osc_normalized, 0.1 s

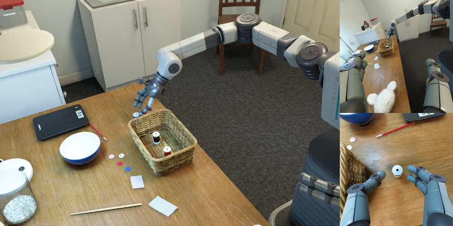R 636 -642 69, 62 -11 -78, -17 -99 0, 46, tips 0 -32 146, 12 31 147, -12 31 147. L 491 117 310, 0 -96 -26, -95 8 -29, 126, tips 0 75 145, 12 -74 147, -12 -74 147. Camera 985 351 847, -35 -71 -61, -88 47 -4

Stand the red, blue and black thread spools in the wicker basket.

[0.022, -0.004, -0.063, 0.000, 0.000, 0.000, 0.33, 0.000, 0.019, 0.000, 0.000, -0.016, -0.003, 0.000, -0.019, 0.000, 0.000, -0.001, 0.000, 0.000, 0.000, 0.000, -1.00, 0.000, 0.000, 0.000, 0.000, 0.000, 0.000, 0.000, 0.000, 0.000]
